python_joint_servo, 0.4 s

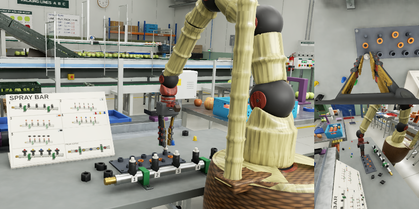R joints -3 15 37 93 0 35 3, 562 27 921, 0 0 -100, 1 100 0, 22. Torso joints 265. Base. Camera -601 763 1337, 85 -50 -18, -50 -87 4
arm.servo_j([-0.048, 0.264, 0.643, 1.631, 0.005, 0.603, 0.053])
arm.gripper.move(0.022)
torso.move(0.265)
base.move(0.000, 0.000, 0.000)

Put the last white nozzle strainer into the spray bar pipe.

arm.servo_j([-0.051, 0.274, 0.652, 1.628, -0.002, 0.585, 0.061])
arm.gripper.move(0.008)
